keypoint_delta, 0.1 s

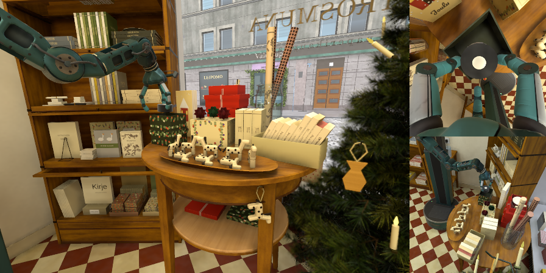R -195 50 844, 11 99 8, -18 10 -98, 81, tips 0 -42 152, 41 24 153, -49 28 153. Camera 530, -1 22 97, 100 3 0

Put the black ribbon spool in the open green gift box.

R500508500498502486503499515t500508498i492495499m500500500
